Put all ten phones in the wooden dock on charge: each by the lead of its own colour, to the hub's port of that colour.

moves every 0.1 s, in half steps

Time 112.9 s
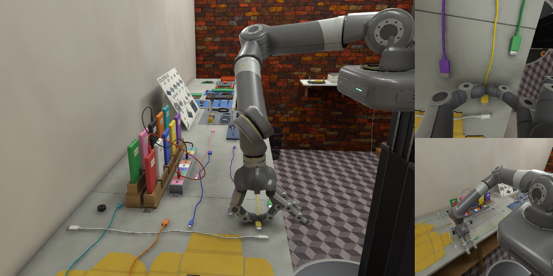C520 R530631442507600500600493495000t500491658i530624658m500512661r470625657e539516529

Rt500502498i500499500m500493496r500497503
Ri500498501r500495505
Ri500498501
Ri500501499r500497502
hold
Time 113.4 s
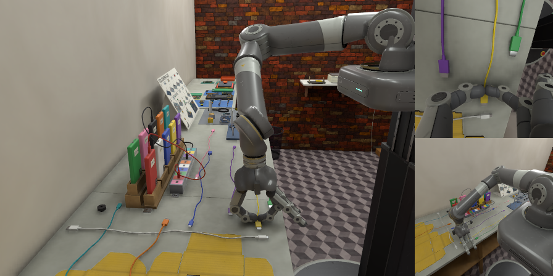C520 R530631442507600500600493495000t500490657i530616664m500511660r470619661e539517529

Ri500504497r500499501
Rr500497502
hold
Rr500498501
R502498499r500499500
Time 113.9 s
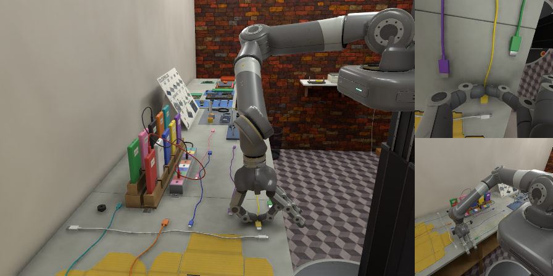C520 R530631442507600500600493495000t500490657i530620661m500511660r470617663e539517529

R502490499
R502482499e502494504
R500474500i500499500r500499501
R501474502t500504498i500498502m500493497r500498502
R501478502i500496503m500493496r500496503
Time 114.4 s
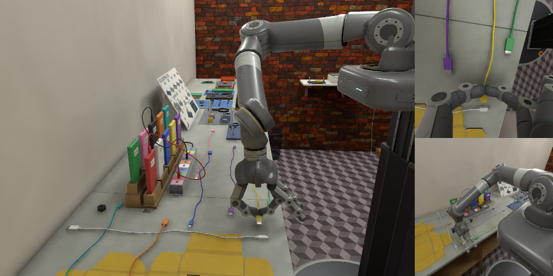C520 R531626442507600500600493495000t500490658i530618662m500510660r470615664e539513530

R500488500i500492506m500492496r500494504
Rt500505497m500491495r500492505
Ri500493505r500493505
Rt500506496i500493504m500490494r500493504
Ri500505496r500505497
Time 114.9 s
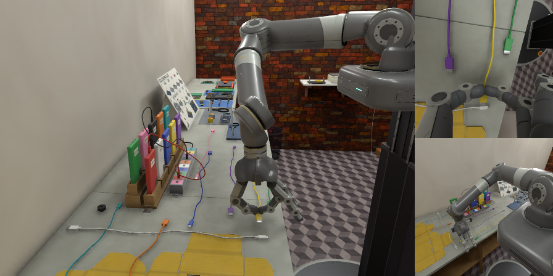C520 R531625442507600500600493495000t500490658i530608670m500510660r470605671e539512530

Ri500512491r500513491
Ri500512491r500513491
Ri500512490r500512491
Ri500508493r500509493
hold
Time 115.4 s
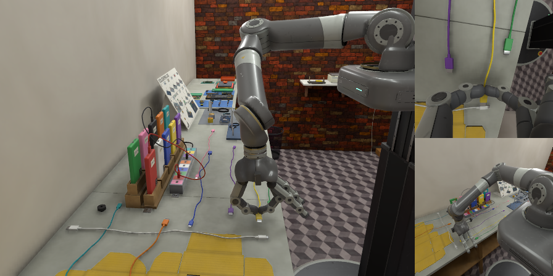C520 R531625442507600500600493495000t500490658i530625657m500510660r470623658e539512530

Rr500505496
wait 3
R499494503501498502500
R498486510503496501500
R494482527511490500500e497474499
R488480547520484500500e494468492
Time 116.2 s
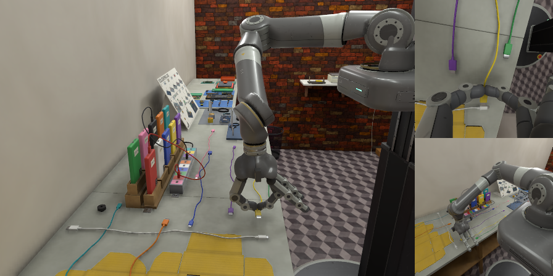C520 R530622445507600503600493498000t500490658i530626655m500510660r470626656e539509530

R481480571528478503500e494452487
R477484593535470505500e493448479
R477488604540466507500e493454475
R473486605541464509500e495456478
R475488609542464510500e497462482
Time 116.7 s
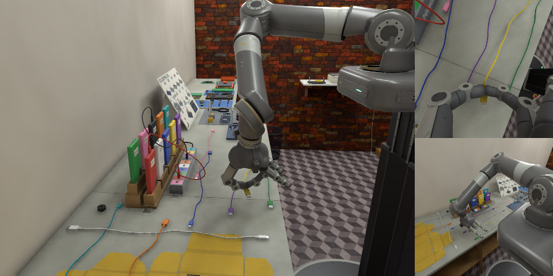C520 R523618470496594535597495525000t500490658i530626655m500510660r470626656e538496526

R476490611541464515500e497468484
R476490611540464517500e500474489
R474488611539464520500e502482495
R473488610536462524500e504488505
R472488608535460526500e505498511
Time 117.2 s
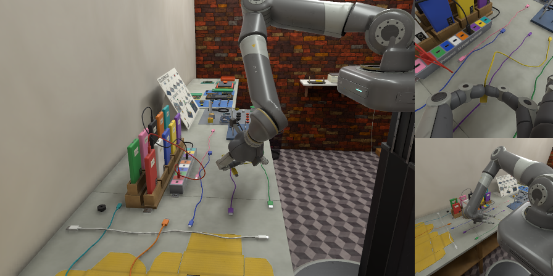C520 R515614502464573559583496555000t500490658i530626655m500510660r470626656e539490527

R468488607534460529500e507508521
R465488605531460530500e511518526
R462488599527458532500e514520533
R460486594525456533500
R456486584521454534500
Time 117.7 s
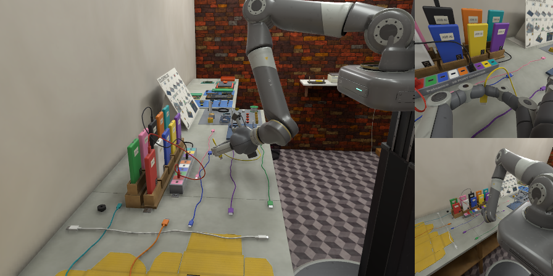C520 R504610529425541553557497582000t500490658i530626655m500510660r470626656e542493535

R451486578516454537500
R448486571513454536500
R444488563510456533500
R444496548507462525500e505538511
R445502535504472520500e498536501
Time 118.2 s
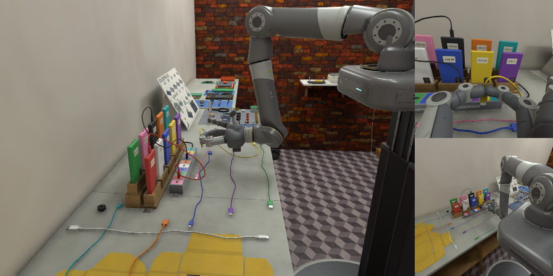C520 R489606547402509520520498598000t500490658i530626655m500510660r470626656e546501542

R450508521501484513500
R459512511500492504500
R471512504
R484506503500500500500
R493504503
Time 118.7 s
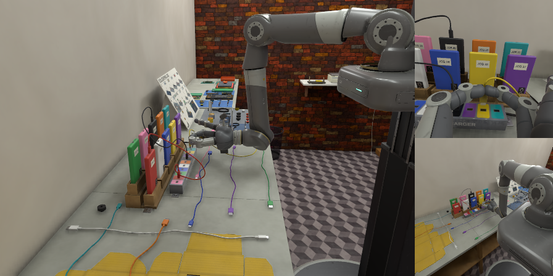C520 R479608550401503512512499599000t500490658i530626655m500510660r470626656e545507540

hold
hold
hold
R502502499500502500500
R502506499502504499500
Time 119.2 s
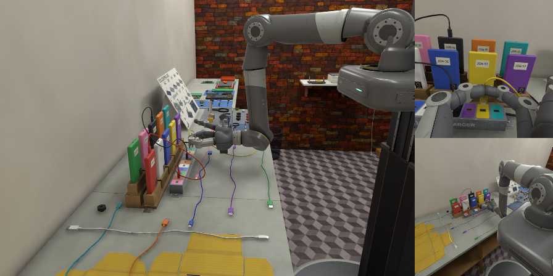C520 R478608550401503513513499599000t500490658i530626655m500510660r470626656e544507540

R499510498502506499500
R499512498500506500500
R500510500500506500500
R501510502502506499500e494510496
R497510499502504499500e493508490
